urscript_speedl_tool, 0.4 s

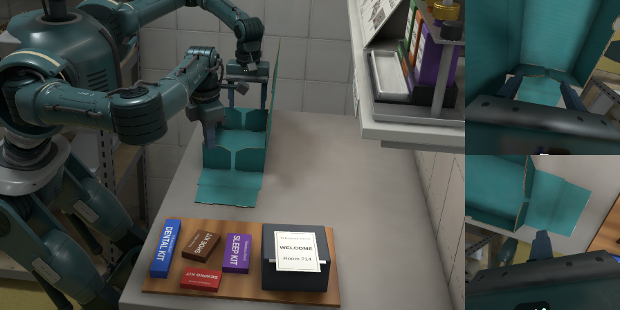R -36 645 1250, 8 99 11, 39 7 -92, 0. L 56 672 1536, 1 100 -1, -99 2 14, 75. Base. Camera 1555, 1 48 88, 100 -2 0

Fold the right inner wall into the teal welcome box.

speedl(in_tool([-0.047, 0.205, 0.031, -0.18, -0.17, 1.00]), a=5) # right
rq_move(255) # right
speedl(in_tool([0.000, 0.000, 0.000, 0.00, 0.00, 0.00]), a=5) # left
rq_move(79) # left
set_base([0.000, 0.000, 0.000])
